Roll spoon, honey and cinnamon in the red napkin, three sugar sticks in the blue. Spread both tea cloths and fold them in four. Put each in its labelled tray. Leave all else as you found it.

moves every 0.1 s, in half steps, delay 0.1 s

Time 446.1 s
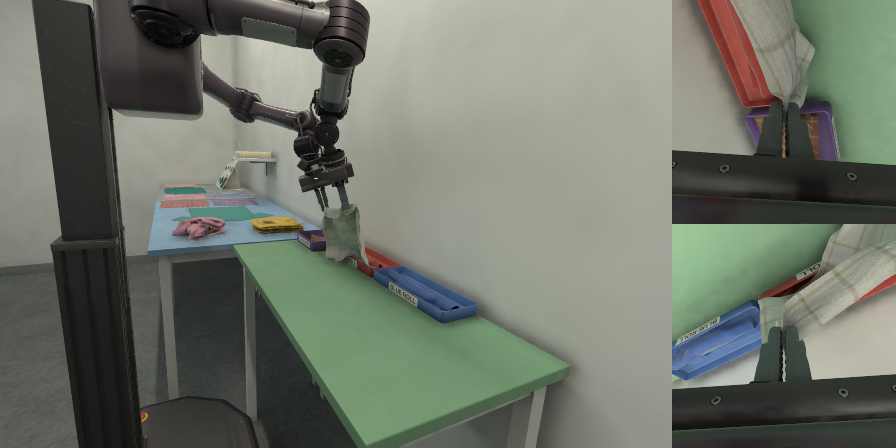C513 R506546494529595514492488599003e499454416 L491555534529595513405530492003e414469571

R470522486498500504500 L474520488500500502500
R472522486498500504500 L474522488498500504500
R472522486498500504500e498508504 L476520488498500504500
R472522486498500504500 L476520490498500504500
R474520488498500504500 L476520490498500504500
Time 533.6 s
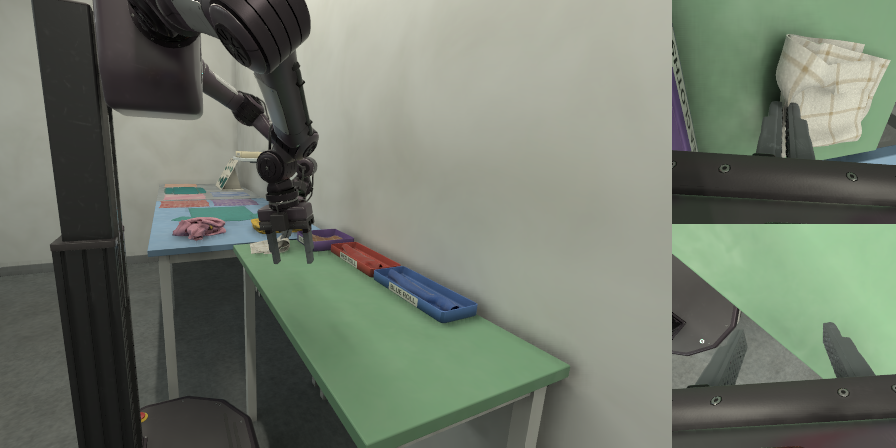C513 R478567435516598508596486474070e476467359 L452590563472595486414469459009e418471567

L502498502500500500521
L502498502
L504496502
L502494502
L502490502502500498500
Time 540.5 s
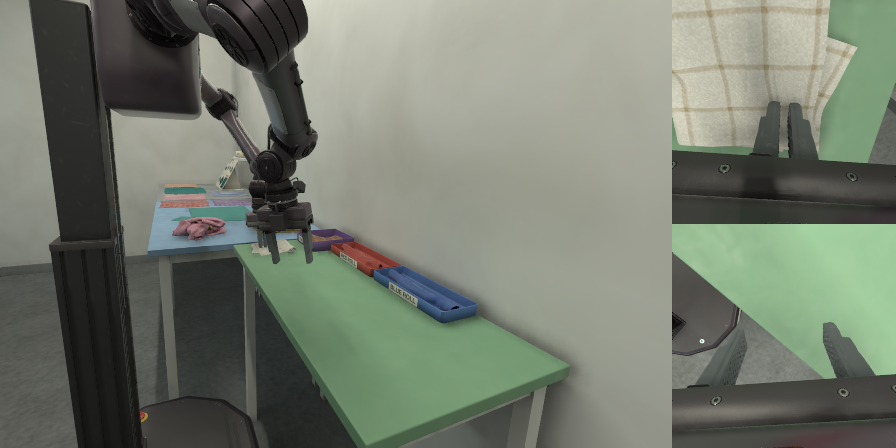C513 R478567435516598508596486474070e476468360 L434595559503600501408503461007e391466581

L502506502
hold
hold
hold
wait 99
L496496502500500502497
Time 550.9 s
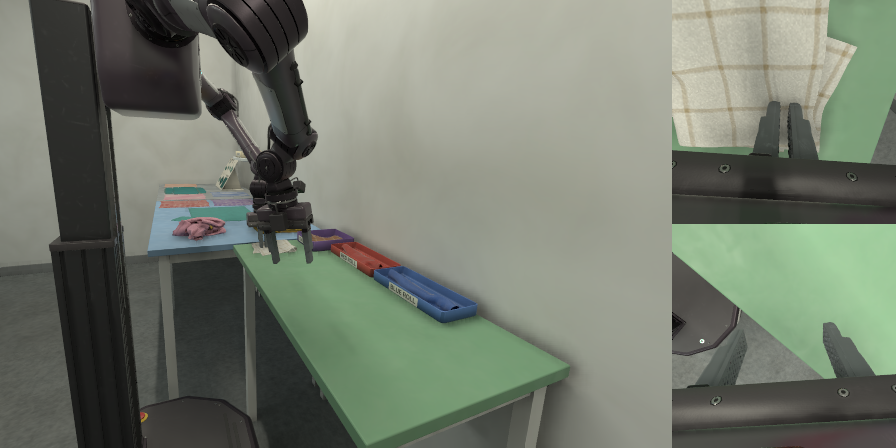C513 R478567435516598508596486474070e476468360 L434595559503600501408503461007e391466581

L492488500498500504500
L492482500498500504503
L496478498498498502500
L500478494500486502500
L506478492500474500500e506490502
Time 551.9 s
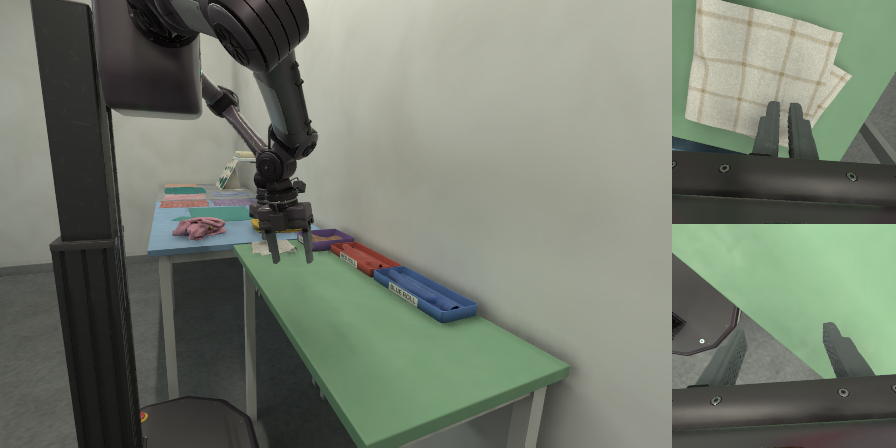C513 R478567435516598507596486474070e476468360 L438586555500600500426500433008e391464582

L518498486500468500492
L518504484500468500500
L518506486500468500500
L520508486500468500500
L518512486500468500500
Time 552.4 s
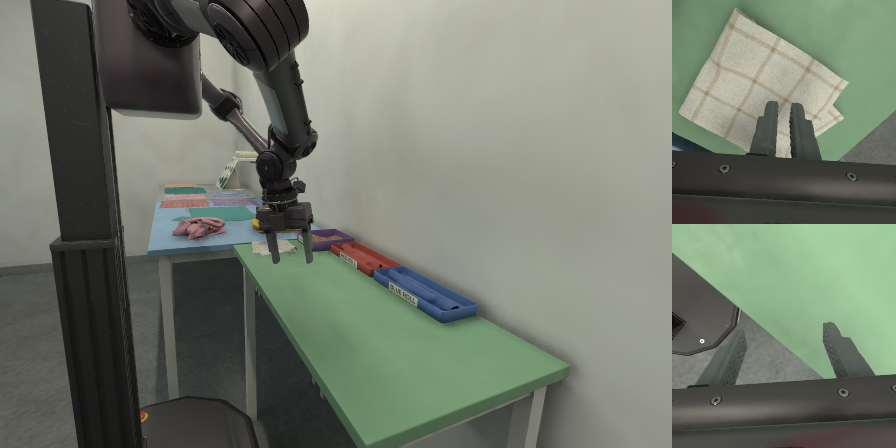C513 R478567435516598507596486474070e476468360 L444587551500600500451500413009e395468580

L510508492500480500500
hold
hold
hold
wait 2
L500508500e512502496
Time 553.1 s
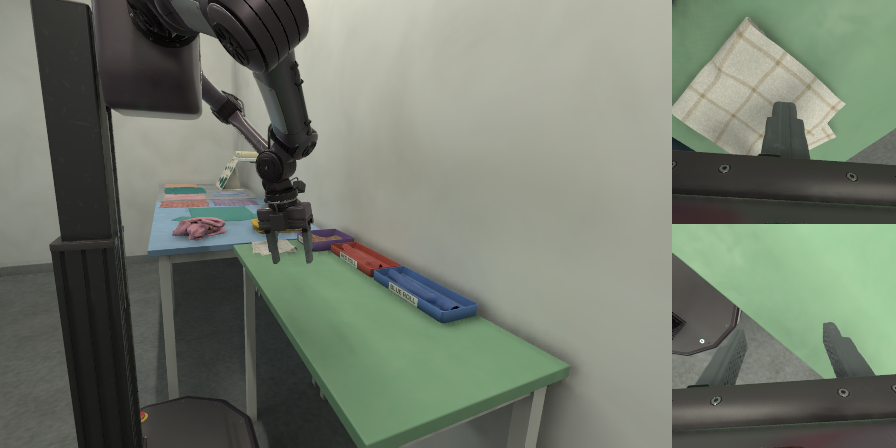C513 R478567435516598507596486474070e476468359 L446588550500600500458500409000e396470579

L500518500e514506494
L498522498
L496522500
L498514500
L498510498
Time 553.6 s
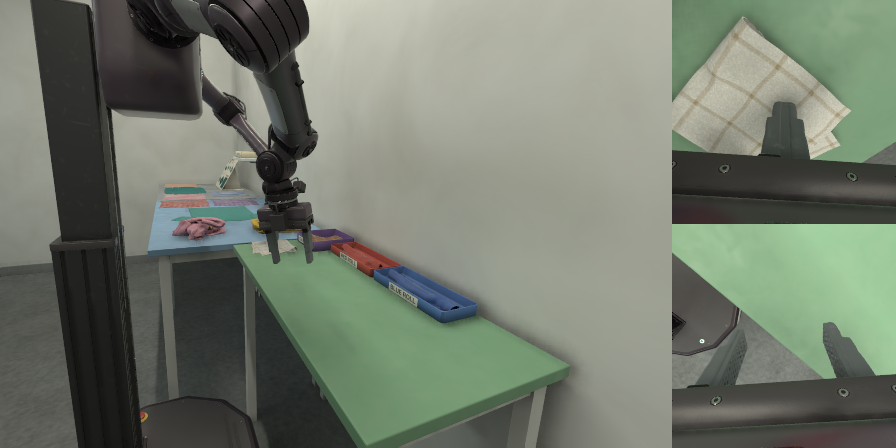C513 R478567435516598507596486474070e476468359 L446593550500600500458500409000e398472577

L498508498
L498508500
hold
hold
L498504500
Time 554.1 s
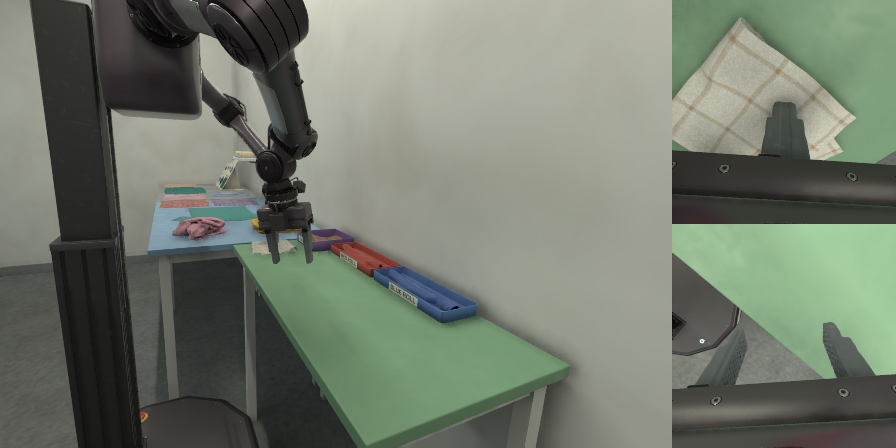C513 R478567435516598508596486474070e476468359 L446595550500600500458500409000e399473577

hold
L500504496
L504504482500506500500
L510504464500512500500
L514504454500514500500
L514504454500514500500
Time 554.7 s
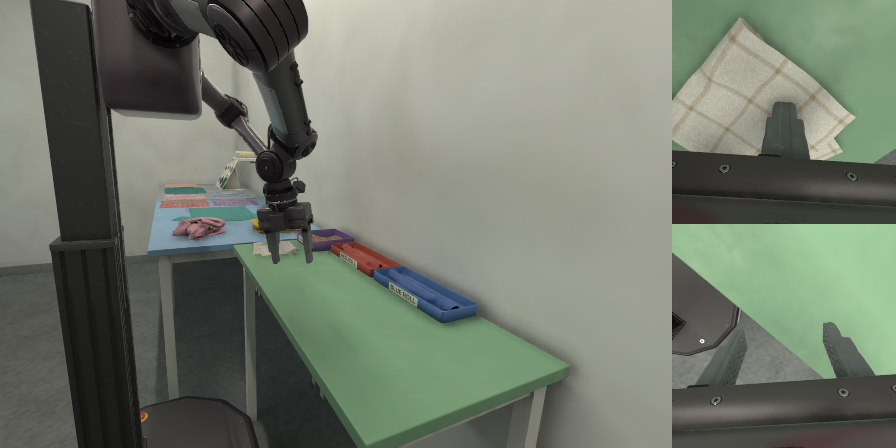C513 R478567435516598507596486474070e476468360 L448595544500600500452500412000e402474575

L514504454500514500500
L512504456500514500500e532508480
L510504458500514500500e532506480
L512504458500514500500
L512504458500514500500
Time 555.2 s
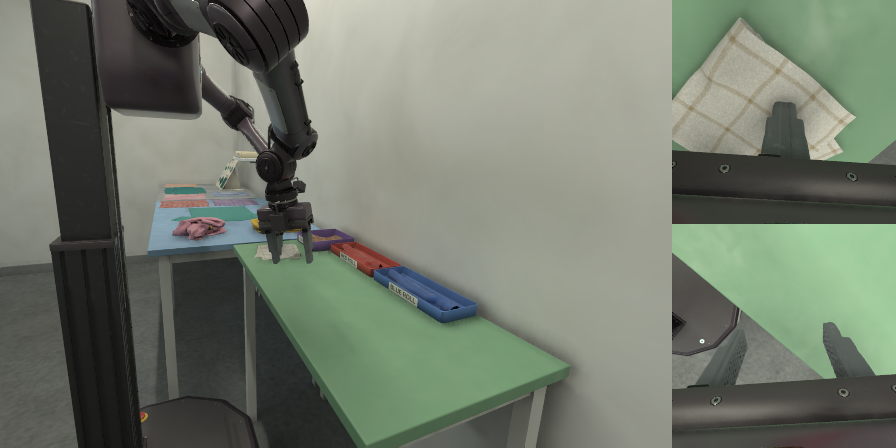C513 R478567435516598508596486474070e476468360 L452595533500600500441500419000e409476570

L512504458500514500500
L510504458500514500500
L510504460500512500500
L510504460500512500500
L510504460500514500500
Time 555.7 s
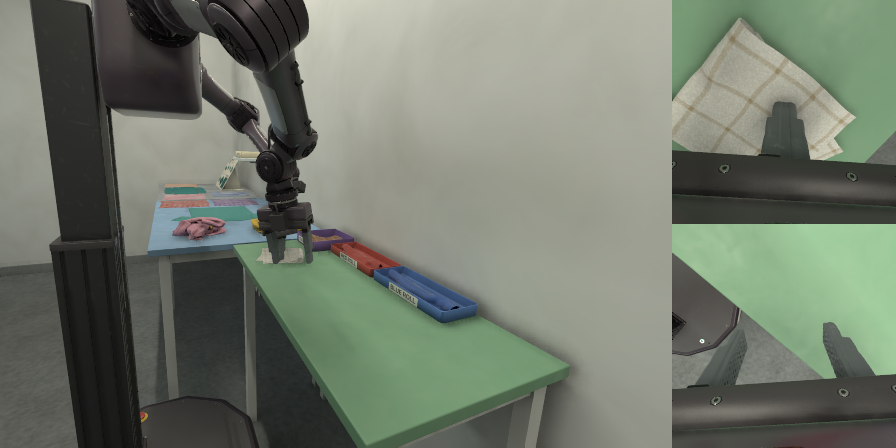C513 R478567435516598508596486474070e476468360 L456595523500600500432500427000e416478565

L510504462500514500500
L508504462500514500500
L508504462498514500500e526504476
L508504462498512500500
L510504462500512500500
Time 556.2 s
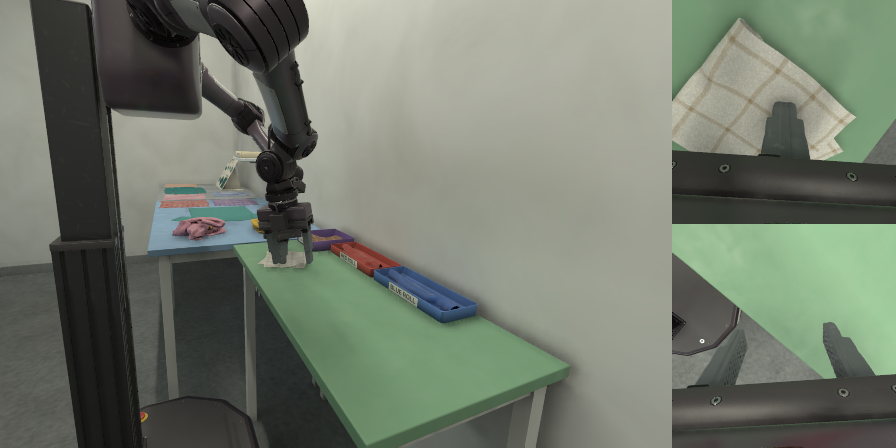C513 R478567435516598507596486474070e476468360 L459595513500600500423499436000e422480559

L508504460500514500500
L508504460500514500500
L508504460500512500500
L506504456500512498500
L506504452500512498500
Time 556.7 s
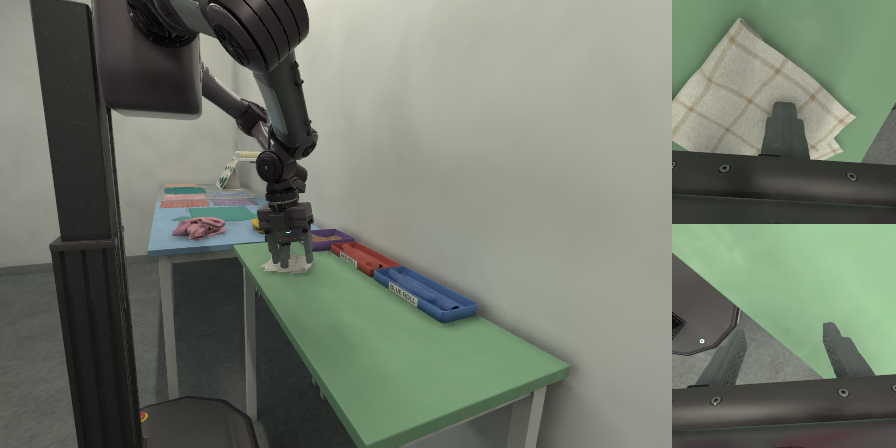C513 R478567435516598508596486474070e476468360 L462595502500600500416500446000e427482552

L504504450500510500500
L502504450500510500500
L496504454500512500500e520504466
L492504460500510500500
L484504464500506500500
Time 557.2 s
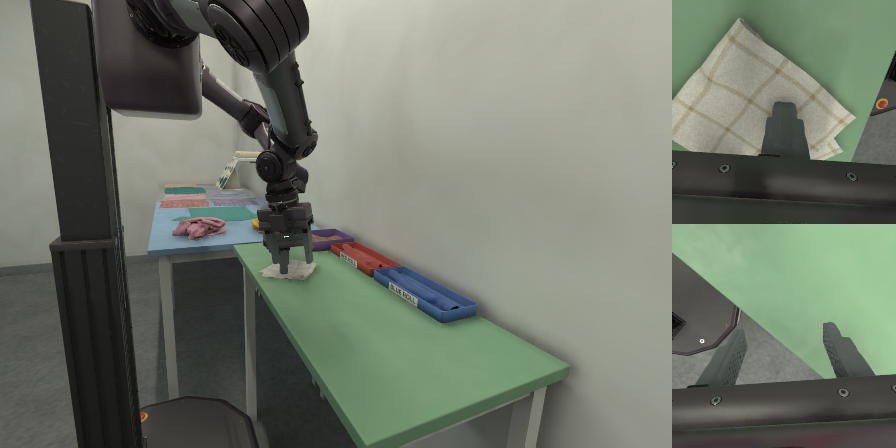C513 R478567435516598508596487474070e476468360 L463595489500600500411500455000e432483543

L474504466500504500500
L466504468
L462504472498502500500
L472504484
L486504496500502500500
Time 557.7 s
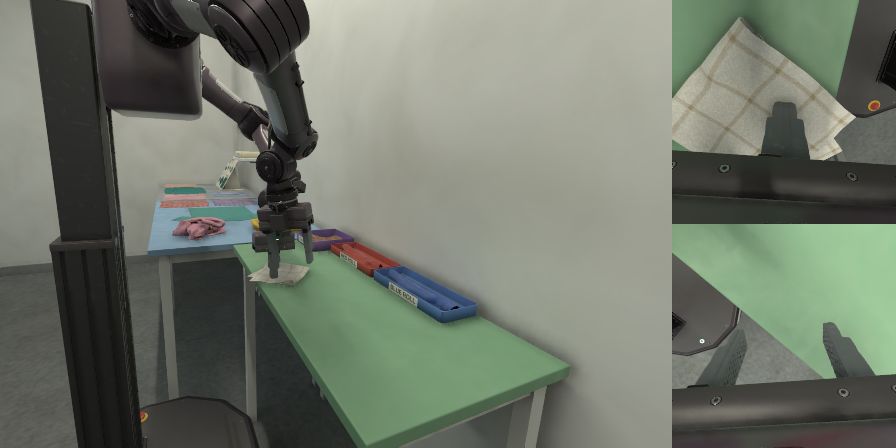C513 R478567435516598508596486474070e476468360 L457595482500600499410500457000e432486541

hold
hold
L494494502
L494484502
L498478502
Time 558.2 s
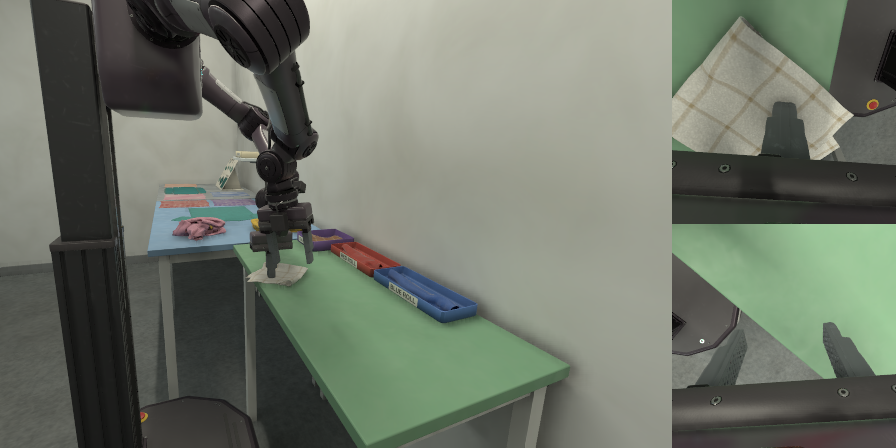C513 R478567435516598508596487474070e476468360 L456593482500600500410500457000e432485542

L498476502500500500510
L496474506502500496508
L494470512504500490513
L488468520506498488500
L482468528506500490517e496478530
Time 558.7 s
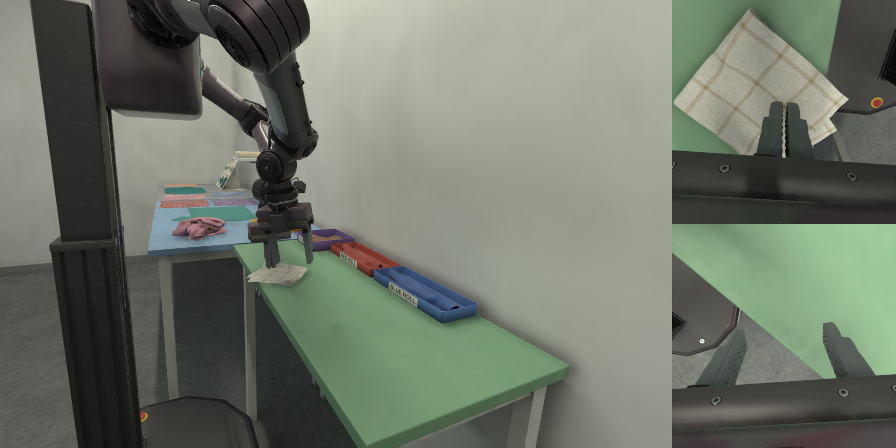C513 R478567435516598508596487474070e476468360 L455585484506600502410506457009e431482546

L478466538506500490500e492474536
L478468540504500490500
L484480524502500494500
hold
hold
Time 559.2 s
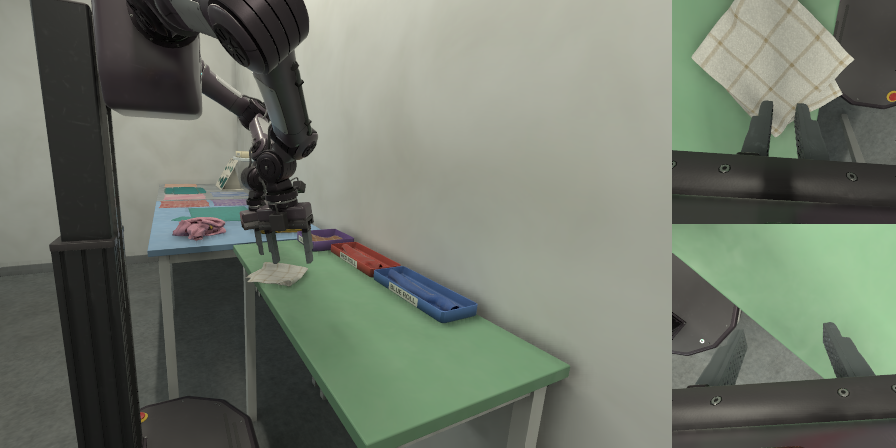C513 R478567435516598507596486474070e476468360 L451579491512599506411514457020e428478554

hold
hold
hold
R488500512500488496496 L488500510502506494503
R480502522500476490492 L480500518504512486500
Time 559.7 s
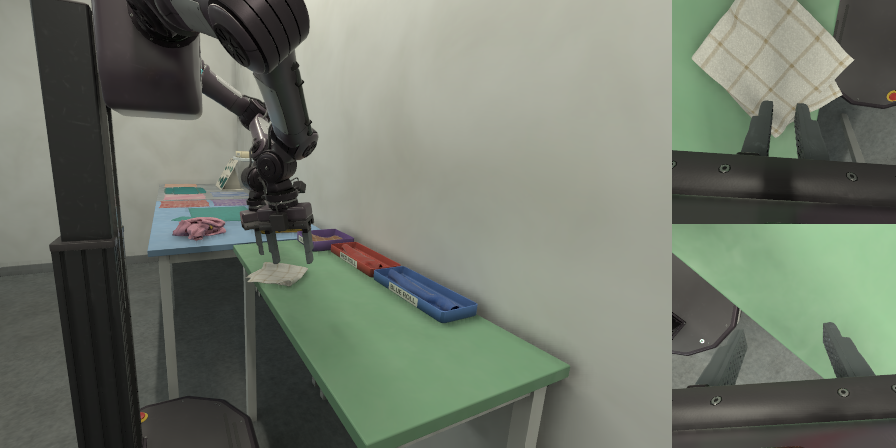C513 R477567436517598508596485478070e476468360 L450579492514599506410515459020e428477555

R474506524502470486500 L478500520504514484500
R474506526502470486487e502506504 L478498518504514486500
R474508524502472486500e504506508 L478500516504512486500
R474510524502470486496 L480502512504512484504
R472510522502470486500 L478502510504514484500
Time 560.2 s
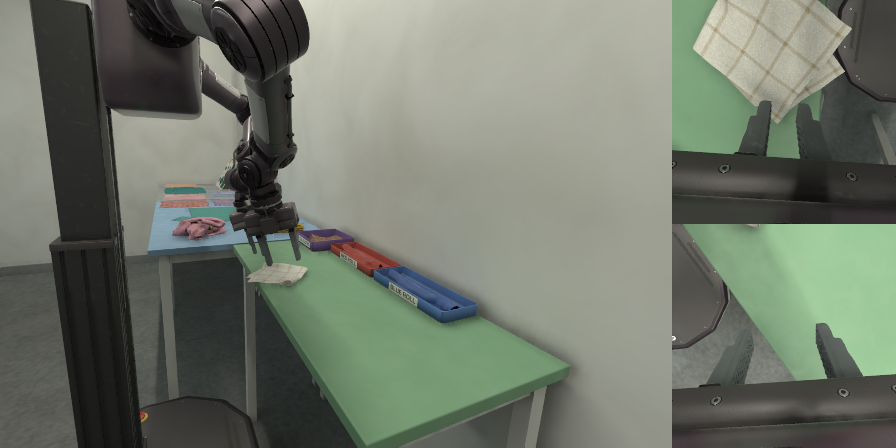C513 R471569442526595516596473505053e476471361 L445580496529595507409530472027e425475560

R472510524502472486496 L478500508504514486500e500486510
R472512524502470486500 L480502508504514486500e498490508
R472514524502470486496 L480502506504514486503e506488502
R470514524502470486500 L480502502504514484500e522484488
R472512524502472486497e514522536 L480504496502512484500e512496490
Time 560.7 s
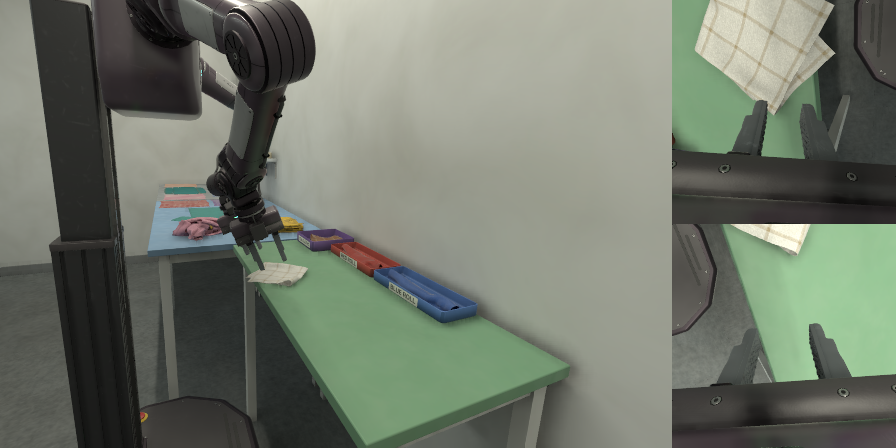C513 R463573449532591525587461531045e479474367 L440580498543590506411543486030e427472560

R476512518504478488500e506526530 L482504488500510488500e468526516
R478510514506484490500e502526524 L486502492500508490500e428546534
R478508514506488490500e500526524 L488502498500508490500e418552530
R476508514506488488500e496530526 L488502500500508488500e424552516
R470514516508482486500e488542532 L484506496500510484500e434556498
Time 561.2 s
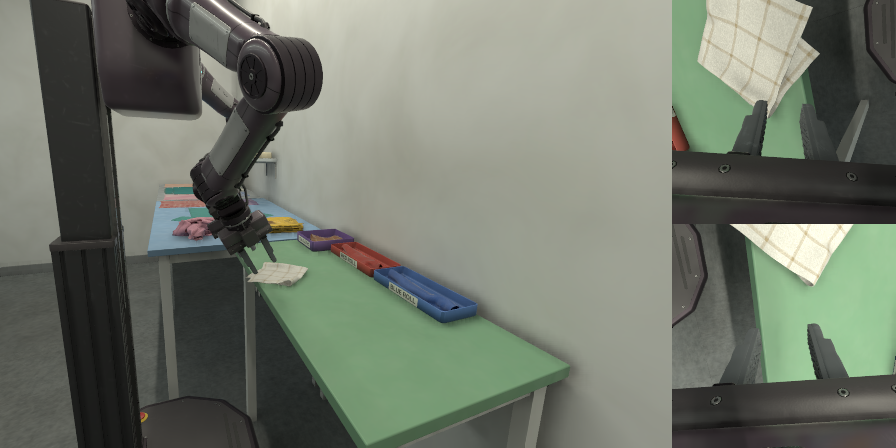C513 R457576453536587534576451542042e479482375 L436581496551586503415552493030e411483565

R462520520510478484495e478552532 L478512492500512480500e444556486
R458524520510476482500e468556528 L474514488500512480500e454550480
R456526520510476480492e462554522 L474516488500512480500e458544478
R460526522510476480500e460546516 L478518488500514480500e462536480
R464526524510476482500e460538510 L482518488500514480500e466530482
